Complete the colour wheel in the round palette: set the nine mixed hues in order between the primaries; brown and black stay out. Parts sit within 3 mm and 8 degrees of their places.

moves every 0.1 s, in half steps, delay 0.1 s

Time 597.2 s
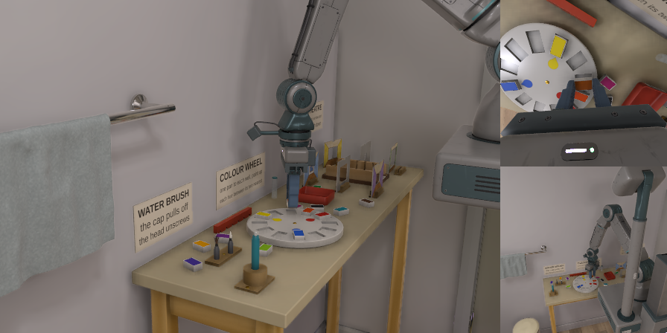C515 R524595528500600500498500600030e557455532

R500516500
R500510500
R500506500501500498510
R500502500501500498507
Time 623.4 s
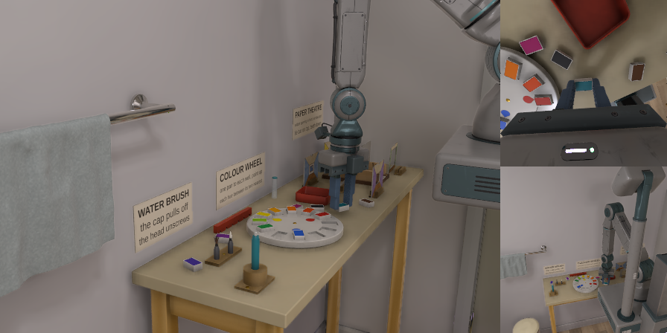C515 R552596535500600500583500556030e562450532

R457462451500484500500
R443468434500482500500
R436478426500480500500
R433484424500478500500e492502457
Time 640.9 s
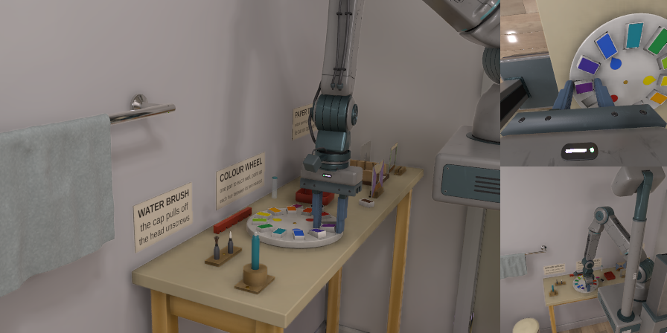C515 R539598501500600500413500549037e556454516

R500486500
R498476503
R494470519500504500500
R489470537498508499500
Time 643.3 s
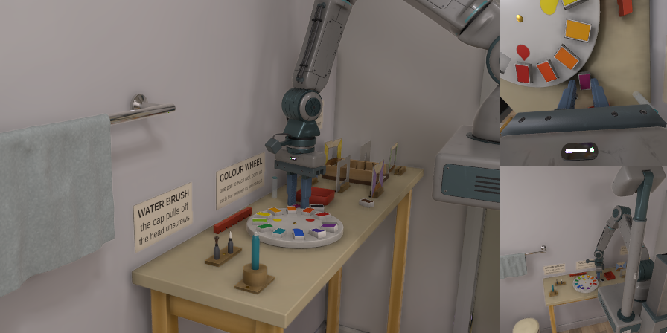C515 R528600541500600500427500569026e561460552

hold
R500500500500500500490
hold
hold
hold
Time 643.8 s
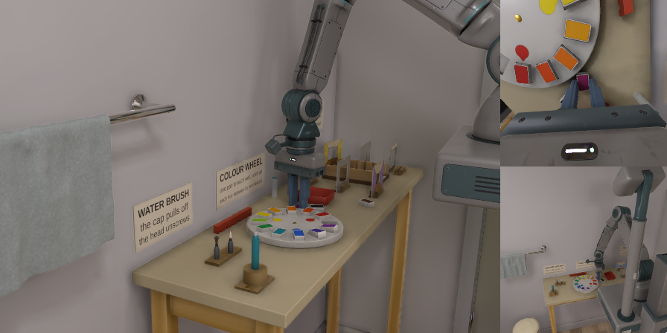C515 R528600541500600500427500569019e561461552

R500494500
R500482500500500500497e513488510
R502468501500506500500e520480509
R502460501500514500500e525472505
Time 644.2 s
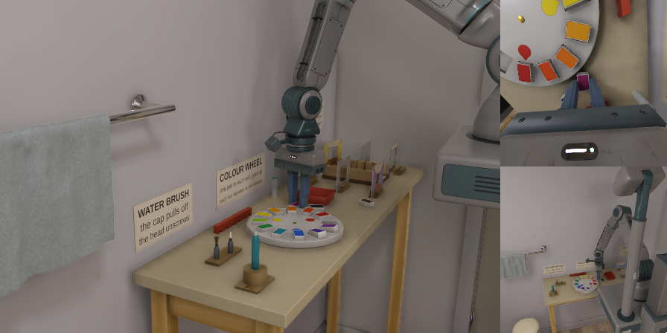C515 R528598541500600500428500569019e562460553

R507458488500524500500
R516460468500530500500
R524468449500534500500
R530480441500534500500
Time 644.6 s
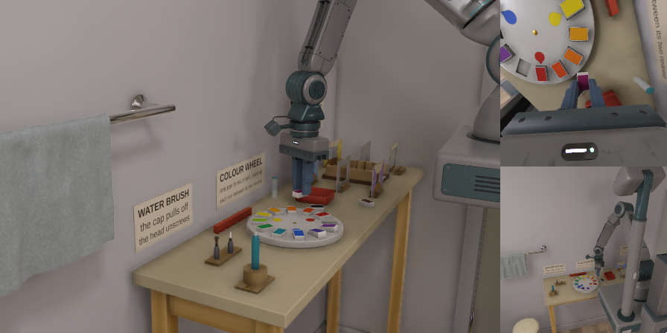C515 R531589537500600500441500581019e566453550

R532492438500534500500
R533498436498534499500
R532504435498534499500
R532508438500534500500
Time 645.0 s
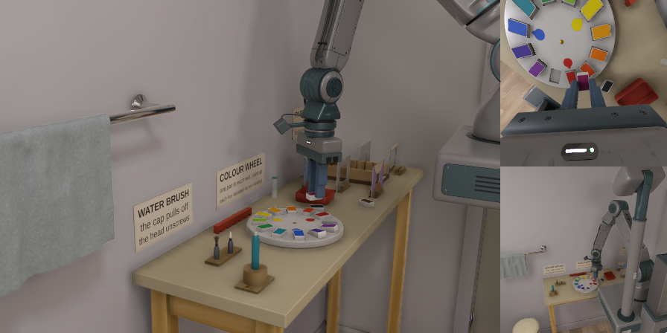C515 R538588522500600500467500594019e565446533

R529514443500534500500
R525516452500534500500
R516518468500532500500
R511516481500526500500
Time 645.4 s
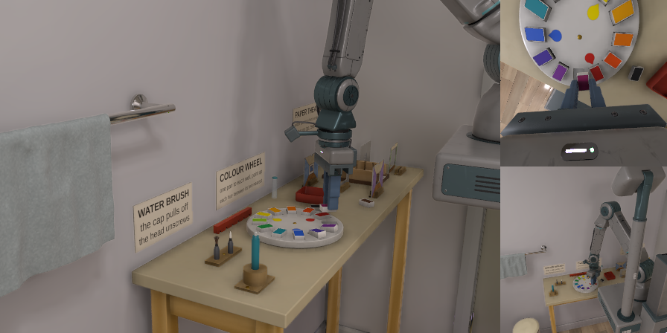C515 R543591512500600500491500600019e562447518

R505512491500516500500
R501506498500508500497
R500502500500502500497
R500500500500500500497
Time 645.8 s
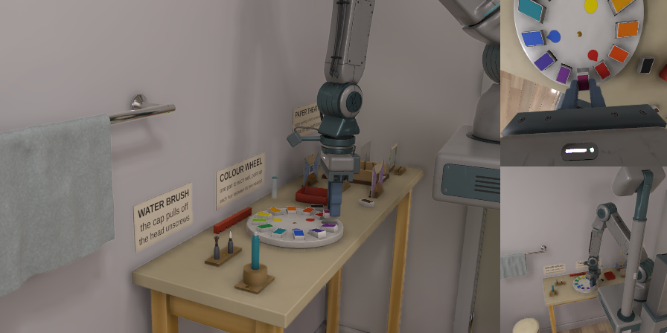C515 R543593511500600500499500600019e561448516

R500500500500500500497
R500498500500500500497
R500498500500500500497
R500500500499500502497
R500500500499500502497
R500500500500500500497
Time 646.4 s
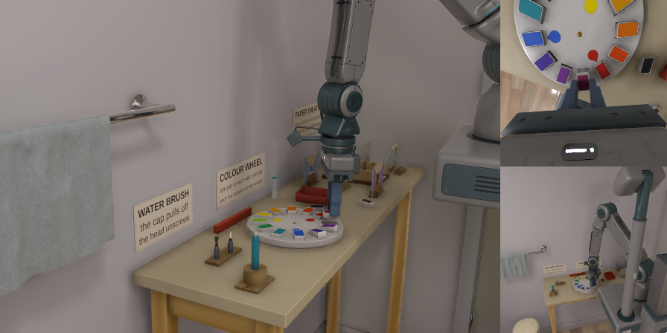C515 R543593510500600500499500600019e561448516

R500504500500498500497
R498514499500498500497
R497520498500500500497
R498522499498500499497
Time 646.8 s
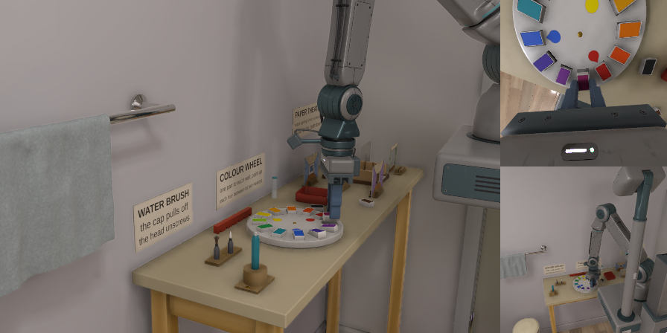C515 R543595510500600500498500600019e559450514

R500516500500500500497
R499508502500500500500
R500508500501500498510
R500508500500500500507
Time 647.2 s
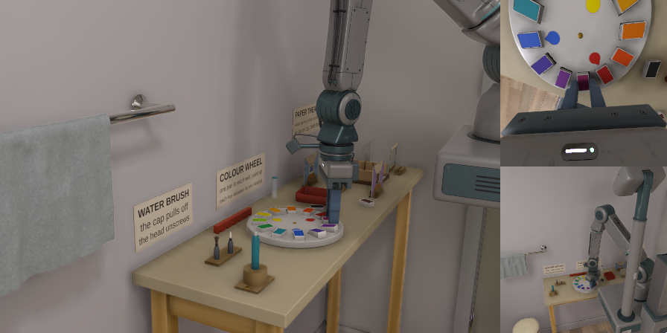C515 R543597510500600500498500600028e558452515

hold
hold
R502492501
R499480502
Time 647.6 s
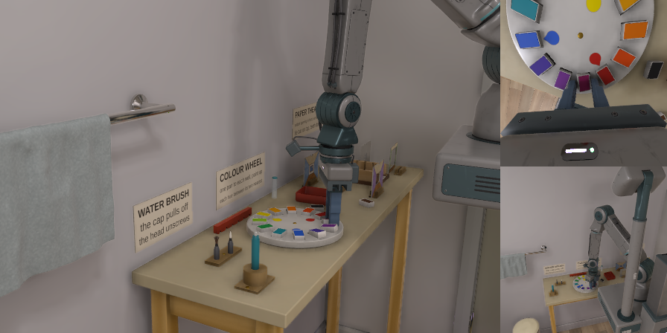C515 R543598510500600500498500600026e558452514

R500464500
R502446501
R499428502
R496408500
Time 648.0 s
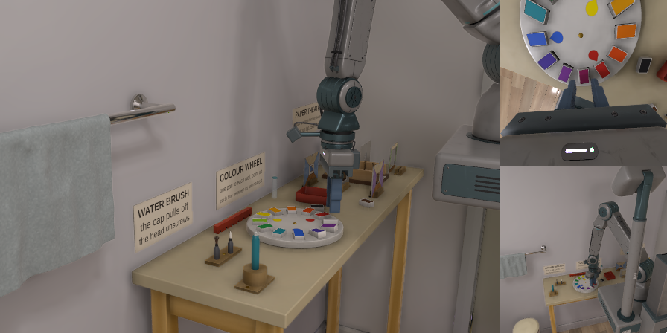C515 R543586510500600500498500600026e566443519

R494396499501500498540
R491392500501500498540
R490402501500500500540
R491416500500500500540
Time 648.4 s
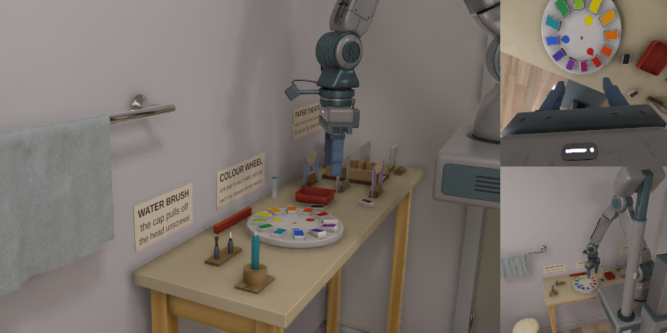C515 R541565510500600500498500600066e584431525

R494436499500500500540
R496456500498500499540
R498474499498500499540
R500490500500500500532
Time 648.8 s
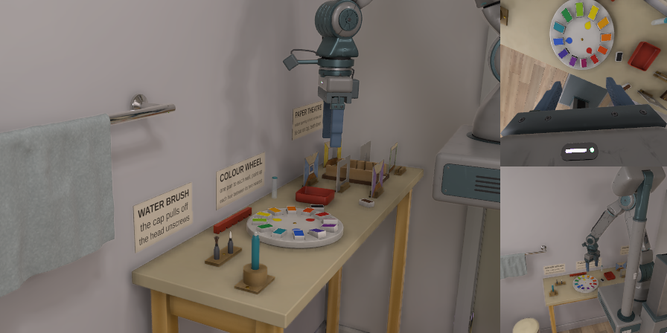C515 R540555510500600500498500600093e592427525

R500498500
hold
hold
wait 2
R500512500500500500484
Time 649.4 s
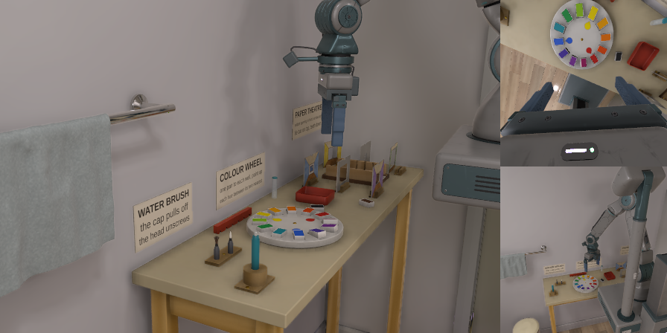C515 R540554510500600500498500600110e593426525

R503526499500500500469
R506544501e465518510
R508558502500500500484e454526509
R511574501
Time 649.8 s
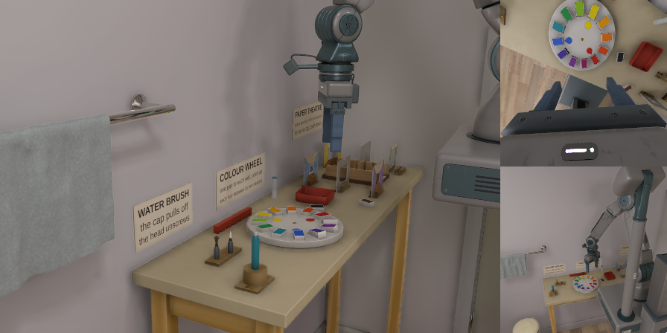C515 R541561510500600500498500600065e586430527

R509586500500500500484
R509590500
R508588502500500500484
R506576501
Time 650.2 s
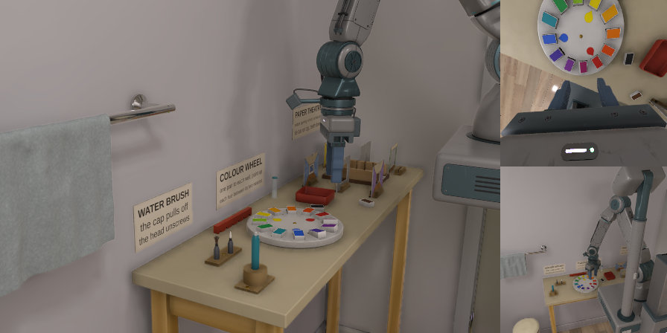C515 R543579511500600500498500600033e571440523

R504562500
R503544499
R502528501
R500514500
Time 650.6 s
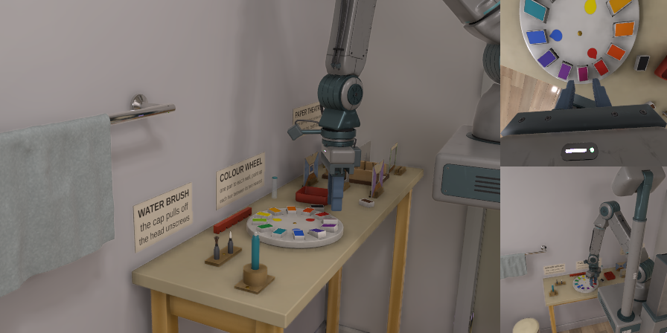C515 R544590510500600500498500600031e563446518

hold
hold
hold
R499510502
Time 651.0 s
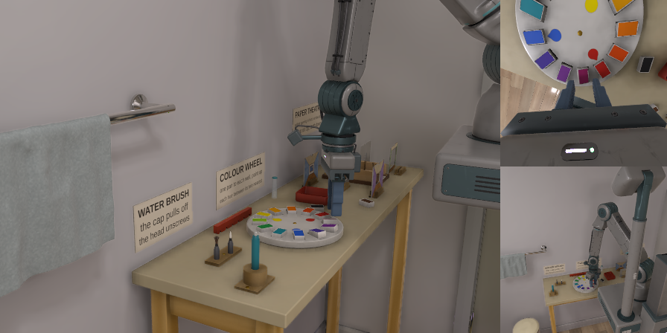C515 R544592510500600500498500600031e562448517

R499522502
R500526500
R500522500
R500514500
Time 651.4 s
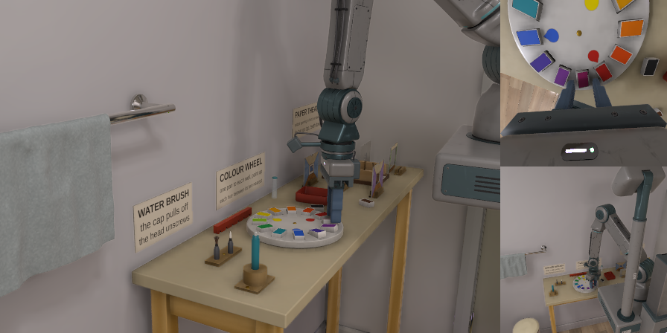C515 R544597511500600500498500600031e559451514

hold
hold
R500500500500500500495
hold
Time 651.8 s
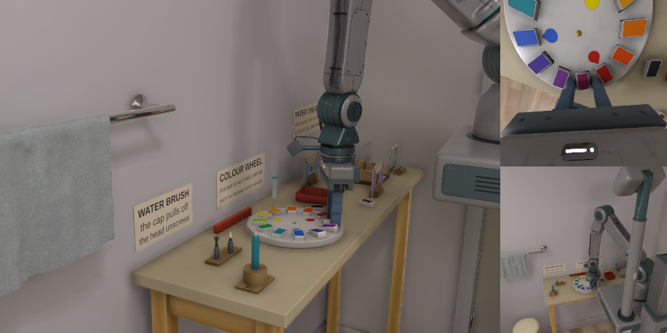C515 R544598511500600500498500600026e558452514

R500500500500500500495
hold
R500500500500500500505
hold
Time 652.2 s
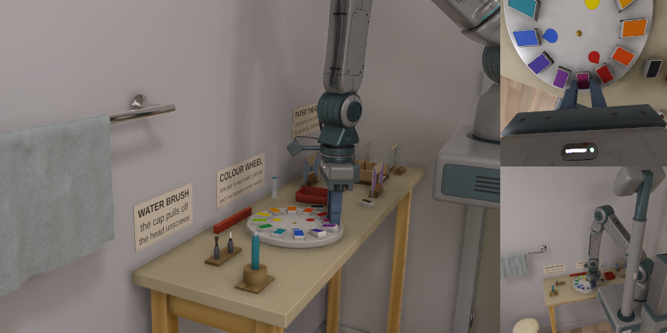C515 R544598511500600500498500600026e558452514

R502498501
R502486501
R500474500
R495470493500492500500
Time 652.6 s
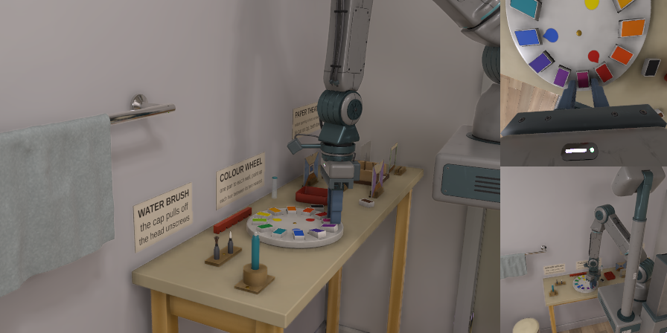C515 R544595511500600500498500600026e560450515

R490472485500480500500
R482476471500472500500
R472480459500470500518
R468488450500468500500
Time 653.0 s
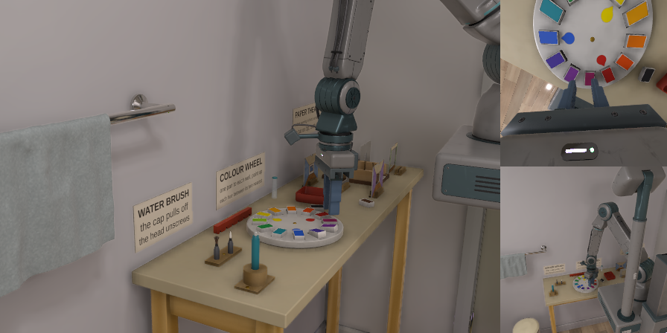C515 R540590505500600500481500598044e563447517

R468498450500466500500
R473506458500466500500
R479510468500468500500
R487512479500474500500
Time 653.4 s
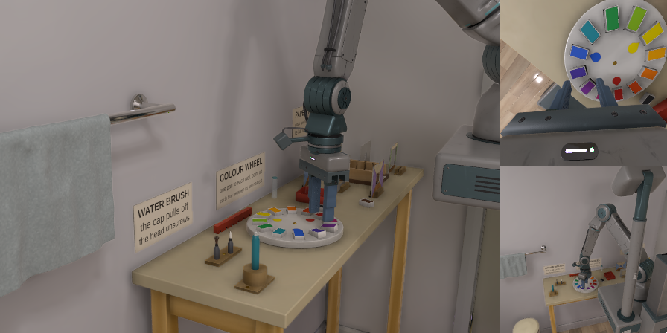C515 R534590496500600500458500591044e560450515

R492512489500478500500
R497508496
hold
hold
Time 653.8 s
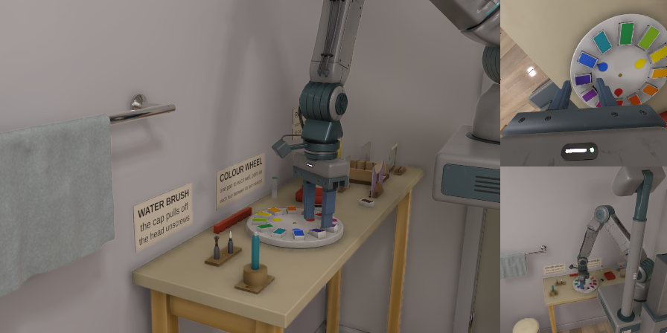C515 R533592495500600500449500586044e558452515

hold
R499512502
R501522503
R499526502
R500522500
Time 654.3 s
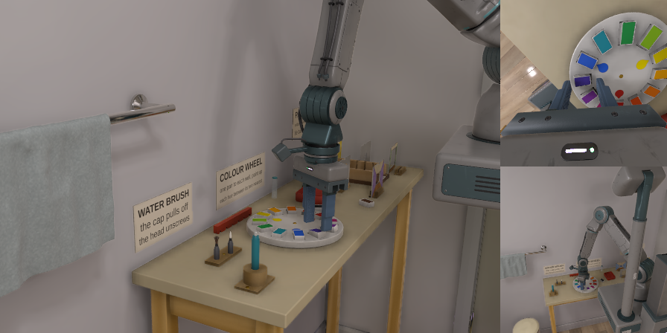C515 R533594495500600500449500586044e557453514

R500514500
hold
hold
R500500500500500500494
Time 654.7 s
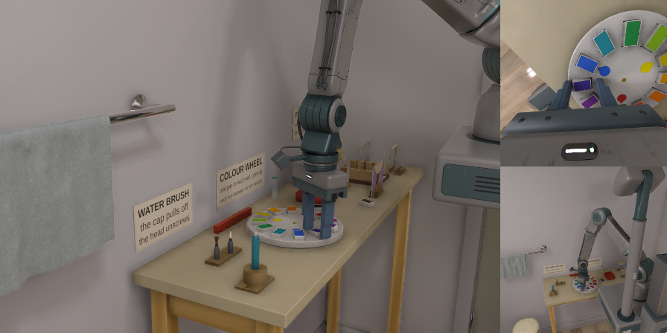C515 R533597495500600500449500586044e555456512

hold
hold
hold
R502500501500500500494
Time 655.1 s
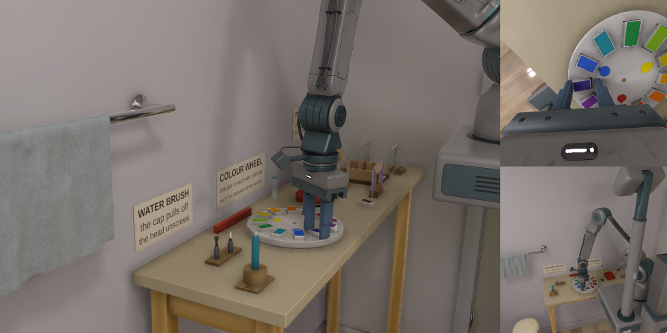C515 R533598495500600500449500586038e555456512

hold
R500500500500500500505
hold
hold
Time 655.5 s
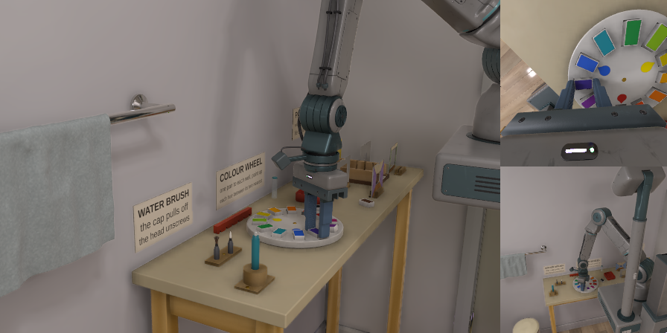C515 R533598495500600500449500586037e555456512

hold
R500498500
R500486500
R502476501500498500500
R503474502499490502500
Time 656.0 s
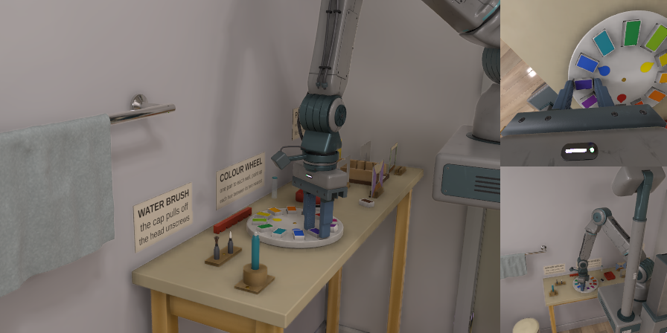C515 R533597495500600500449500586037e556455513

R504478505500482500500
R509480509500474500500
R515480518500468500507
R521486523500466500500
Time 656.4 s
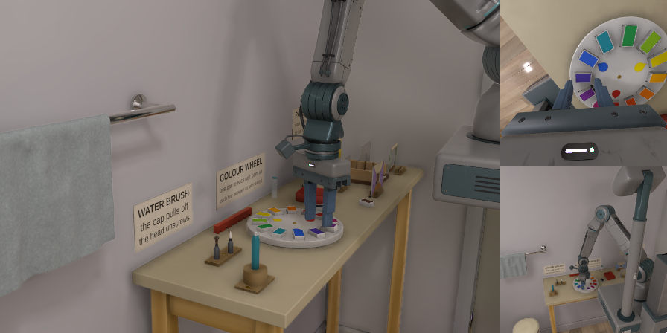C515 R534591496500600500437500578037e560450517

R521494523500468500500e508494532
R519504520500468500500e500502525
R515510515501468498500e497506514
R509512509501472498500e494508503
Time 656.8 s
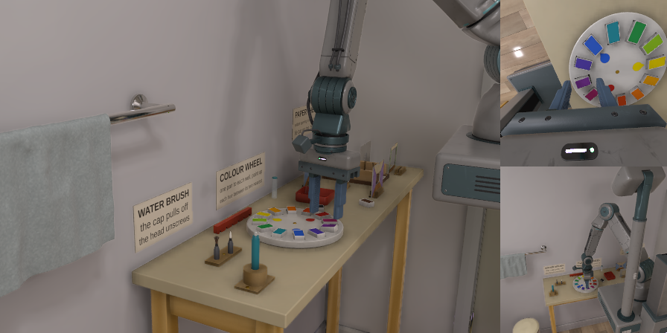C515 R538590500500600500422500562044e561449522

R504510505500478500500
hold
R500502500500496500500
R500500500
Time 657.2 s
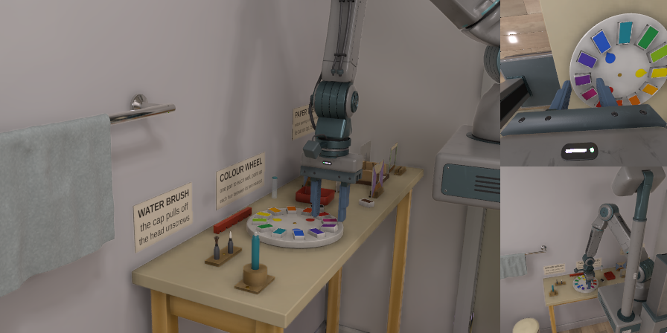C515 R539592502500600500413500549044e560450522

hold
R500500500
R500512500
R500522500
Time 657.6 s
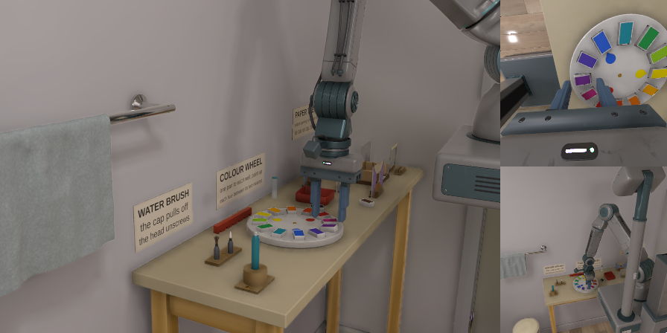C515 R539593502500600500413500549044e559451522

R500526500
R500522500
R498512499
R498506499
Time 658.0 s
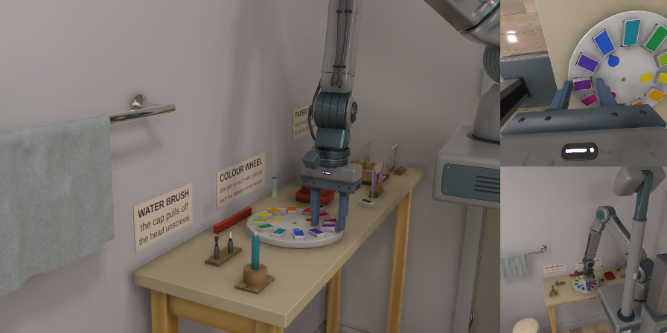C515 R539597502500600500413500549044e557454519

hold
R502500501
R502498501500500500494
hold
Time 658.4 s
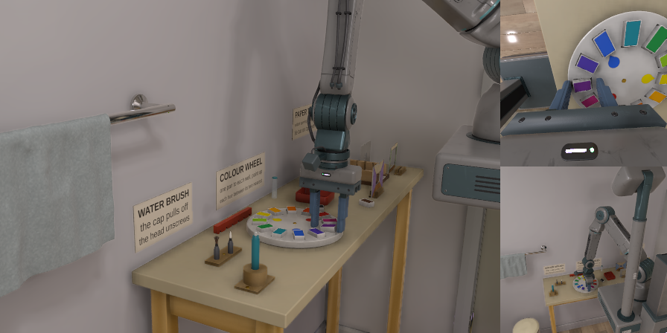C515 R539598502500600500413500549044e556454518

R500500500
hold
R500500500500500500494
hold
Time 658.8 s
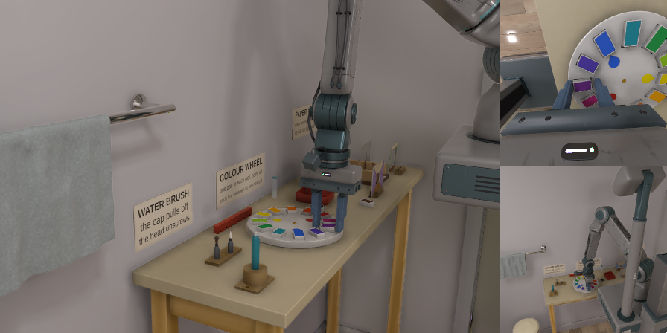C515 R539598502500600500413500549032e556454518

R500500500500500500505
hold
R500498500
R500488500
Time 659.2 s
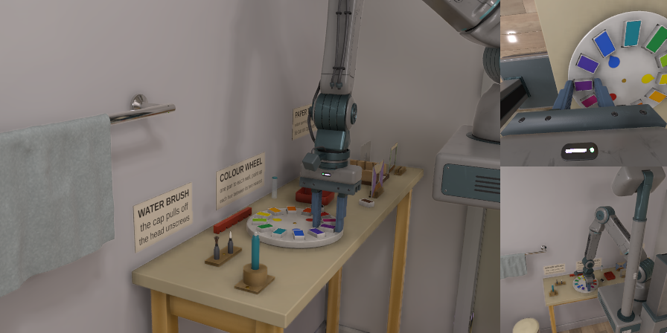C515 R539598502500600500413500549037e556454518

R500474500
R502458501500508500500
R500444504500516500500
R499428511500522500500
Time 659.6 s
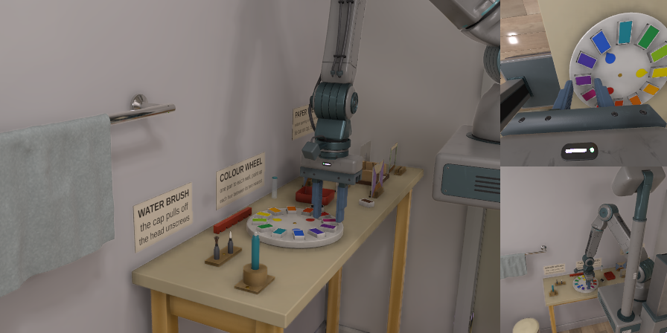C515 R539589502500600500416500554037e562448523

R497416517500526500524
R498414529498526499500
R496416539498526499531
R494422552500526500500
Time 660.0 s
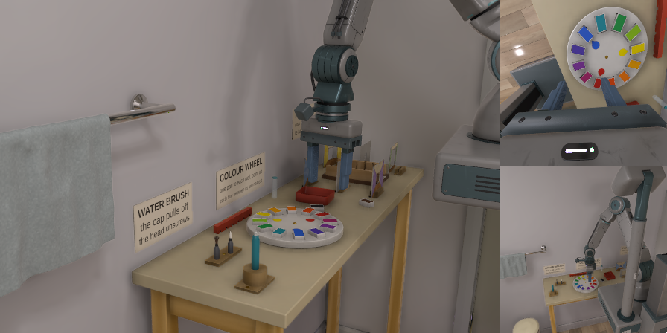C515 R539572508500600500427500568086e576437533

R494428556500528500524
R493438549500528500500
R496448537500526500500
R498460520500522500500
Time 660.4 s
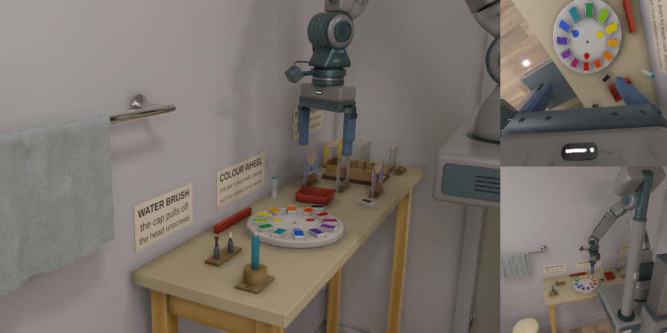C515 R538558517500600500442500582110e589430536

R500472509500516500500
R499486502500510500500
hold
hold
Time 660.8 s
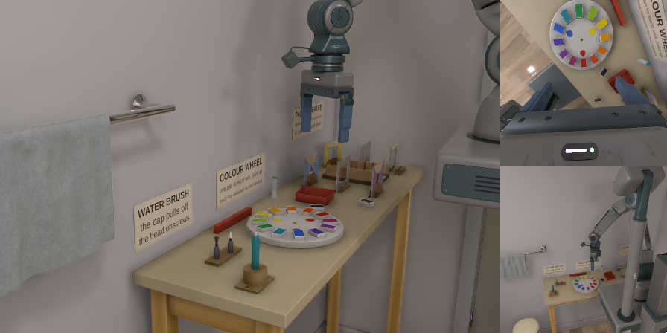C515 R538554518500600500449500586110e592429536

hold
hold
hold
hold
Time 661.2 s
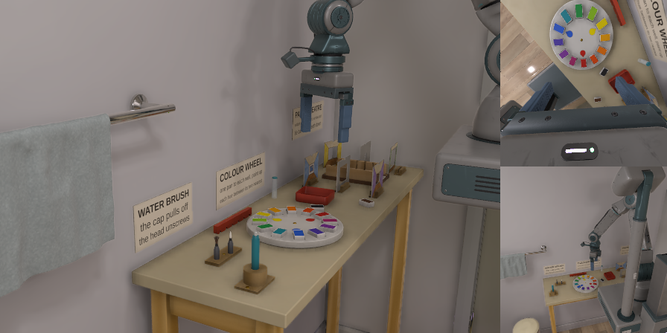C515 R538554518500600500449500586110e592429536

hold
hold
hold
hold
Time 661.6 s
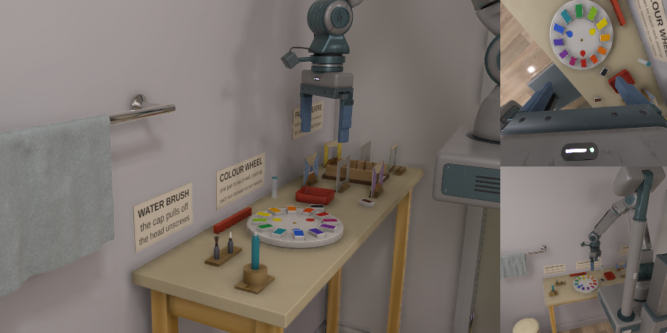C515 R538554518500600500449500586110e592429536

done
